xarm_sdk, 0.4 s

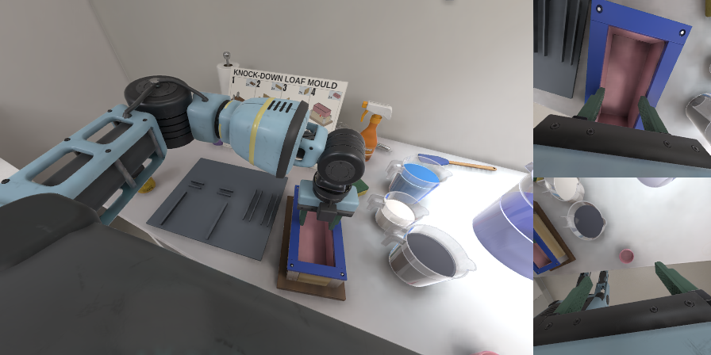R 298 -354 312, 0 0 -100, 0 -100 0, 110. L 395 -5 99, 1 0 -100, 18 -98 0, 59. Base. Head 20 47. Camera 129 27 510, 64 23 -73, 34 -94 0
right.set_servo_cartesian([298.0, -354.1, 312.2, -180.0, -0.2, 0.1])
right.set_gripper_position(850)
left.set_servo_cartesian([394.6, -5.4, 98.7, -179.9, -0.3, 10.1])
left.set_gripper_position(457)
base.move(0.0, 0.0, 0.0)
head.move(20.0, 46.7)

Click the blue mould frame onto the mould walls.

right.set_servo_cartesian([298.0, -354.1, 312.3, -180.0, -0.2, 0.1])
left.set_servo_cartesian([394.2, -4.8, 87.8, -179.9, 0.0, 10.1])
left.set_gripper_position(525)
base.move(0.0, -0.1, 0.0)
